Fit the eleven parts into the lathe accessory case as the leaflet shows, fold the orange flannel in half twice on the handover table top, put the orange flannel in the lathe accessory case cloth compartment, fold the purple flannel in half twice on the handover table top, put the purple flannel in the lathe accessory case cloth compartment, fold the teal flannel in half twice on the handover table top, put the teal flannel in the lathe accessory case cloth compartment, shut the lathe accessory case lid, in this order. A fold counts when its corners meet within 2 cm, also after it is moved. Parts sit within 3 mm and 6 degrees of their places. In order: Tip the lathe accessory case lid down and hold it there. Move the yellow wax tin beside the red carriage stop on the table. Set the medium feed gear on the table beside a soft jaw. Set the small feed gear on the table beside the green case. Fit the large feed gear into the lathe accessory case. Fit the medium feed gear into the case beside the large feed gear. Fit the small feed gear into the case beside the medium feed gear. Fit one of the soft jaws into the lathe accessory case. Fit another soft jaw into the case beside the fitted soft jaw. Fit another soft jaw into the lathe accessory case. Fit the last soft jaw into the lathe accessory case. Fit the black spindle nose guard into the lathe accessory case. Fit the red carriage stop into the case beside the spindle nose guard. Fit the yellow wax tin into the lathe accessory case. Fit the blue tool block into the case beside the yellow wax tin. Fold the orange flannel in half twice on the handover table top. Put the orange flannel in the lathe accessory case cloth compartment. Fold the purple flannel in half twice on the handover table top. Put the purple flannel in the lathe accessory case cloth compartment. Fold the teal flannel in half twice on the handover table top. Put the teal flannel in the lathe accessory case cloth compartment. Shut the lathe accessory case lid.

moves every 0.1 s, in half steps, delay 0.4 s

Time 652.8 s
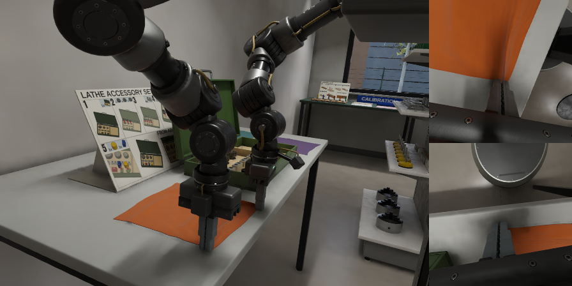C513 R539585441500600500465500406002e541483495 L506584391500600500589500455002e468480354

hold
hold
R500502502500500500507 L498502500500500500509
hold
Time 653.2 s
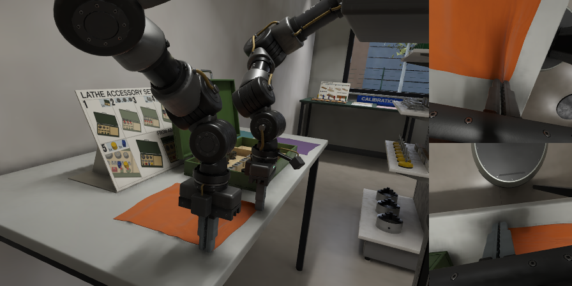C513 R539585441500600500465500406005e541483494 L506585391500600500589500455012e468480354

R500502500500500500508 L498502500500500500509
hold
R500502500500500500508 L498502500500500500509
hold
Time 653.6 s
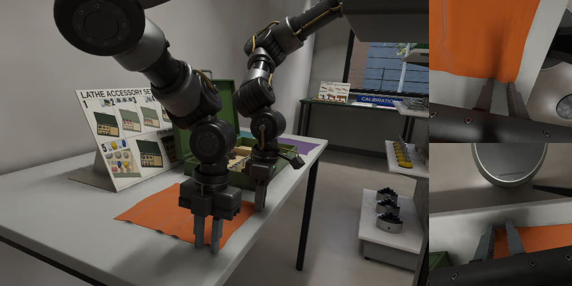C513 R539585441500600500465500406021e541483495 L506585391500600500589500455023e468480354

R500502500500500500508 L500502500500500502509
hold
hold
hold
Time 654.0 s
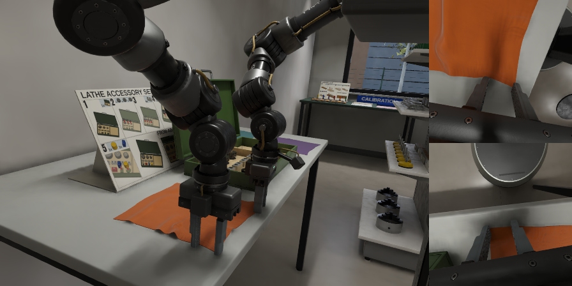C513 R539585441500600500465500406036e541483495 L506585391500600500589500455041e468480354

R500492500 L498492500
R498484500 L498482500
R498478502 L498476502
R500476502 L500476500
R498476502 L500476502
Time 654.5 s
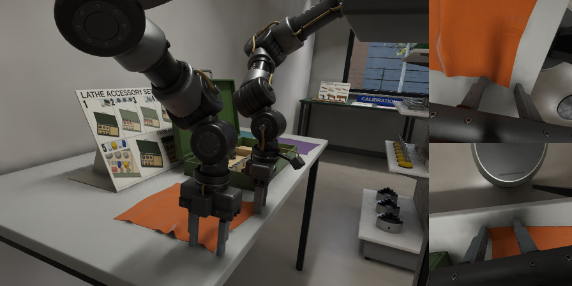C513 R539585441500600500465500406044e541483495 L506585391499600500589501455050e468481354

R495478503500504500500 L495480503
R489484506500516500500 L493484507
R486490510500530498503 L489488508500500498503
R482494513500538498500 L486492512
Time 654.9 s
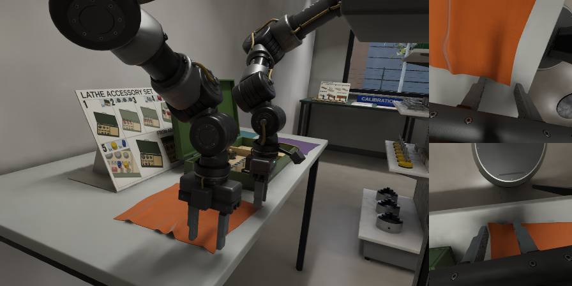C513 R539581441500600500465500406044e540481496 L506581391500600500589501455050e467478354

R479494515500540500504 L482494511
R477494517500540500500 L482496513
R477496517500538500505 L482496513
R477496515500538500500 L484496514
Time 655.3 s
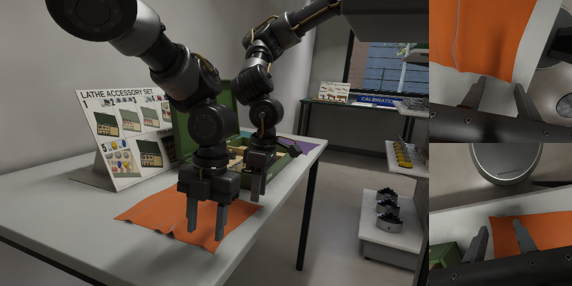C513 R537577442500600500458500409044e539478497 L505577392500600500589501455050e466476355

R477496515500540500506 L484494514
R477496517500540500500e502494511 L482494513e496486512
R477496517500538500500e502492511 L480496513500500502503
R477494517500538502500 L482496513
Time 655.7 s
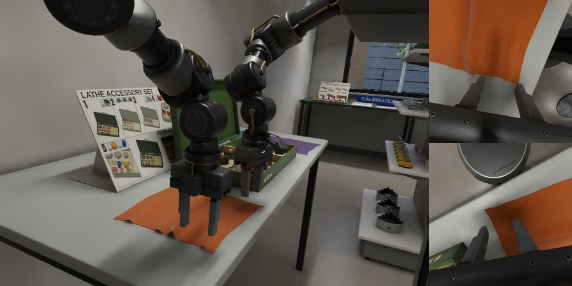C513 R532576446500600500432500427045e541478500 L500576395500600500589500455053e465474355

R477494515500538502500 L484496512
R477496517500540500500 L484494514
R477496517500540500504 L482494513
R477496515500538500500 L482494513
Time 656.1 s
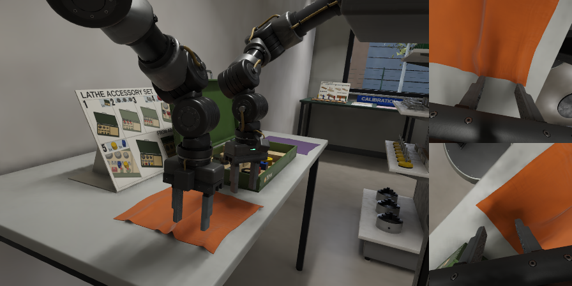C513 R528575449501600500414500448051e542477502 L497575397500600500589500455053e464472357

R477496515500538500505 L482496513
R479496515500538500500 L484496514500500500503
R477494517500540500500 L484496512
R477494517500538500500 L482496511
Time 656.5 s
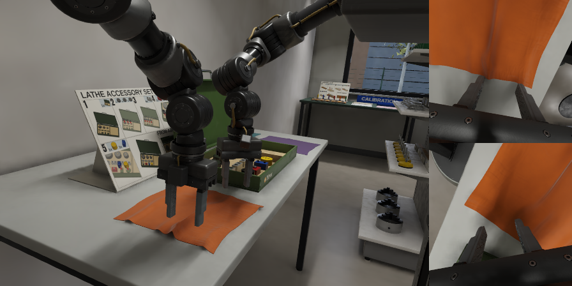C513 R523574452500600500403500474051e543477503 L493574400500600500589500455056e464470358

R477494517500538500503 L482496511
R477496515500538500500 L482494513
R477496515502540500500 L482494513
R477496517502538500500e496494499 L482494513
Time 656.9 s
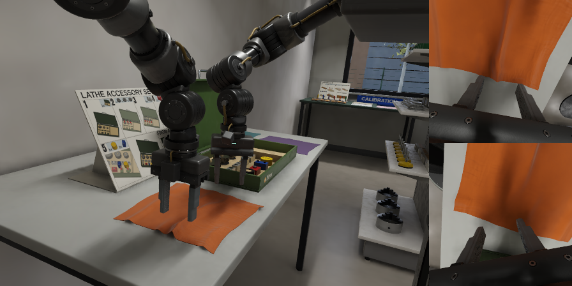C513 R518573456500600500400500502056e544477504 L489573403500600500589500455059e463469359

R477496515500536500500 L484496512
R486496510500524500500 L489496508
hold
L500500500
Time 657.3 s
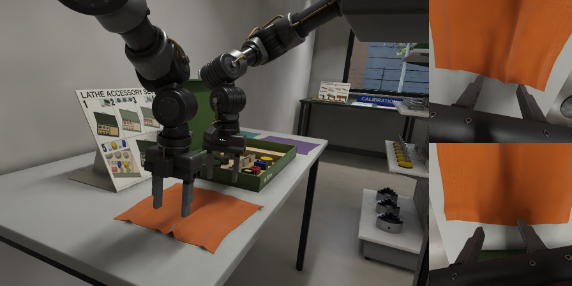C513 R514572459500600500404500529059e544477505 L486572405500600500589500455059e463468360

hold
hold
hold
R500516500500504500507 L500516500500502500515
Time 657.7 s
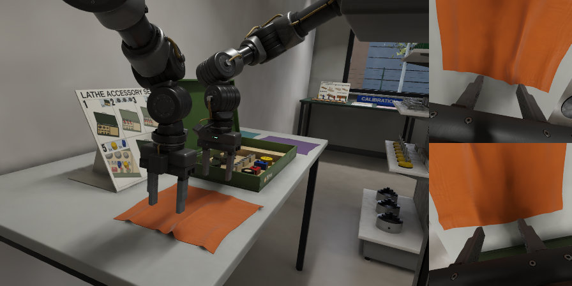C513 R511572461500600500411500545059e544477505 L483571407500600500589500455059e463467361

R502532502500508500512 L500532500500504500528
R504540503500510500500 L500540498500506500500
R502536500500508500500 L498534500
R500530500 L498530500500502500500
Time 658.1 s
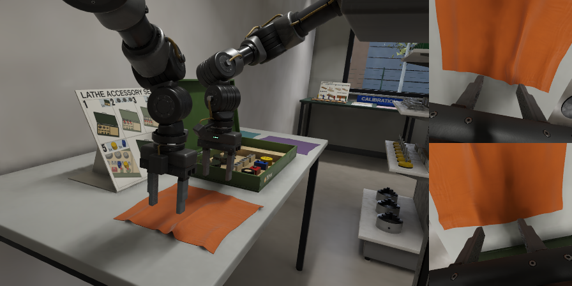C513 R511572461500600500411500545059e544477505 L483572407500600500589501455059e463467361

R500522500 L500522500
R500518500 L500518498
R502516500 L500516500e503504507
R502514500 L500514500
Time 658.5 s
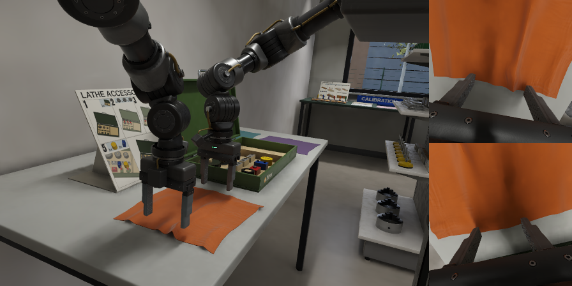C513 R511579461500600500414500551071e545481503 L483579407500600500588500452087e465471362

R500510500 L500510500
R500508500 L500508500
R500508500 L500508500
hold
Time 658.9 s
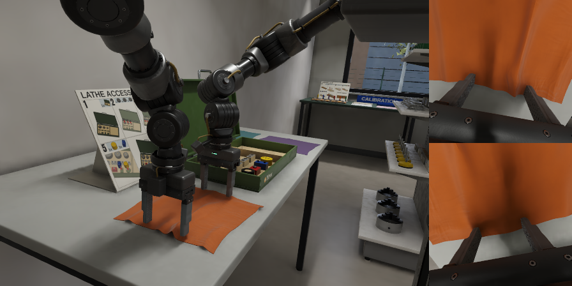C513 R511583461500600500414500551071e546483501 L483583407500600500588500452087e467474362

hold
R500506500500502500492 L500504500500502500490
L500504500500502500490
L500504500500500500490
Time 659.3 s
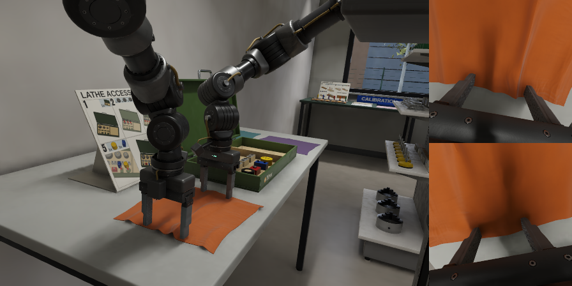C513 R511585461500600500414500551071e546484501 L483584407500600500588500452087e467474363

L500504500500500500503
hold
R502504500500500500497 L500504500500500500494
hold
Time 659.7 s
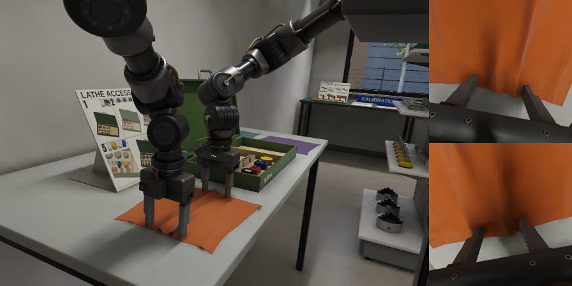C513 R511585461500600500414500551063e546484500 L483584407500600500587500452077e467474363

L500504498500500500493
hold
R500504502500500500495 L500504498500500500494
hold
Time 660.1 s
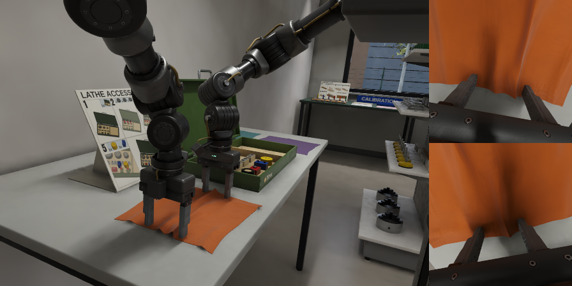C513 R511585461500600500414500551060e546484501 L483584407500600500588500452080e467474363

R500504502500500500495 L498504500500500500494
hold
hold
R500504502500500500496 L498504500500500500494
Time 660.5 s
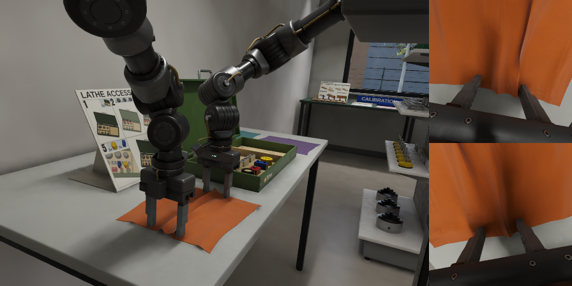C513 R511585461500600500414500551056e546484501 L483584407500600500588500452067e467474363

hold
R500504500500500500495 L500504498500500500495
hold
hold
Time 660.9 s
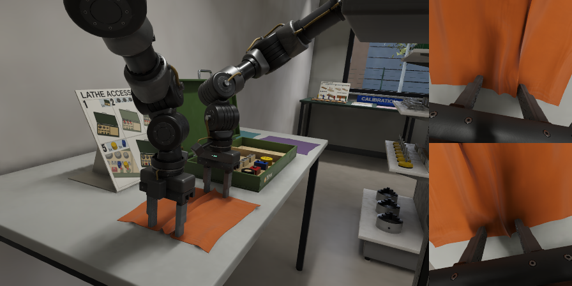C513 R511585461500600500414500551047e546484501 L483584407500600500587500452056e467474363

R502504500500500500495 L500504500500500500493
hold
hold
hold
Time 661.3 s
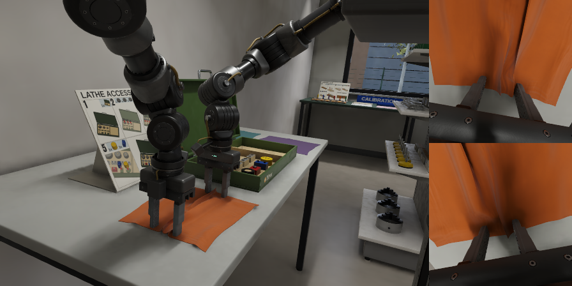C513 R511585461500600500414500551042e546484501 L483584407500600500587500452050e467474363

R500504502500500500496 L500504500500498500495
hold
L500504498500500500500
hold
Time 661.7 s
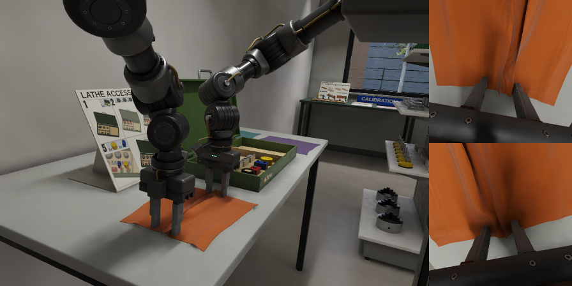C513 R511585461500600500414500551037e546484501 L483584407500600500587500451043e467474363

hold
R500504502500500500507 L498504500500500500511
hold
hold
hold
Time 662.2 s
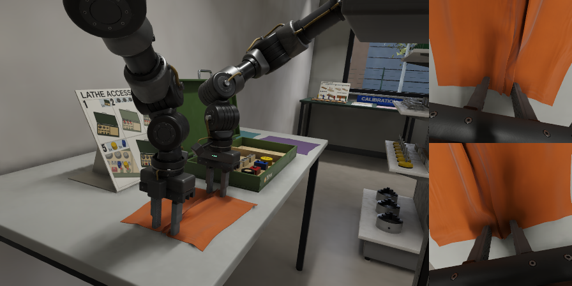C513 R511585461500600500414500551033e546484501 L483584407500600500588500452039e467474363

R502504500500500500506 L500504498500500500510
hold
R502504500500500500507 L500504498500500500510
hold
